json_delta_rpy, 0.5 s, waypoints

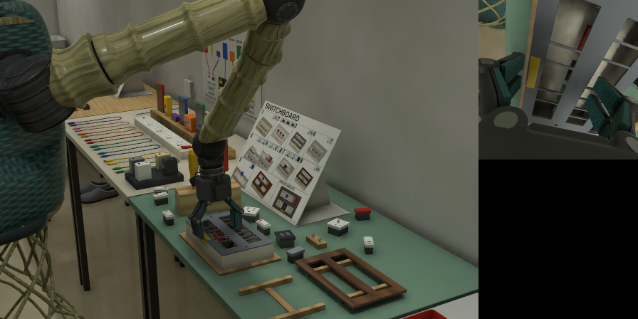R 513 -219 59, -1 -12 -99, 98 -21 1, 98. Base. Camera -431 -1473 789, 60 73 -32, 77 -64 -2

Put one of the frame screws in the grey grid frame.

{"arm": {"position": {"x": 68.8, "y": -36.0, "z": 48.2}, "rotation": {"roll": 2.2, "pitch": -0.4, "yaw": -0.2}, "grip": 0.66}}
